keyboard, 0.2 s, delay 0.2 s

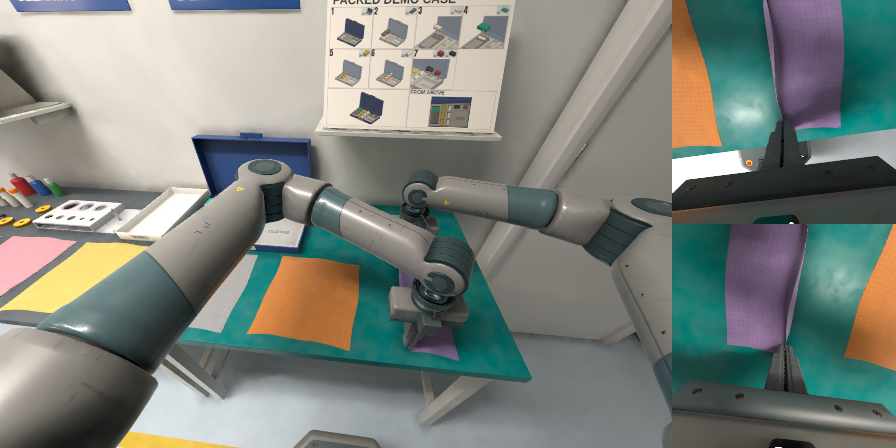R 191 531 442, 0 100 0, -99 0 10, 2. L 165 530 221, 0 100 0, 99 0 -11, 2. Base. Head 6 40. Camera 556, 0 65 76, 100 0 0

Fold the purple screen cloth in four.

R> x2 L> a1 x2
